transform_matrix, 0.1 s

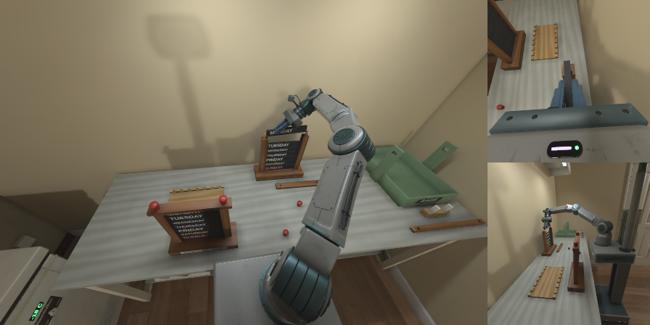R 675 -125 330, 2 72 -69, 100 -3 -1, 11. Base. Camera 5 138 800, 70 -10 -71, -14 -99 0
matrix: 0.027 1.000 0.016 0.675 0.689 -0.030 0.724 -0.125 0.724 -0.009 -0.690 0.330; gripper: 0.011
base: 0.000 0.000 0.000

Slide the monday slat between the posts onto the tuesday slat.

matrix: 0.035 0.999 0.022 0.674 0.696 -0.040 0.717 -0.124 0.717 -0.010 -0.697 0.318; gripper: 0.000
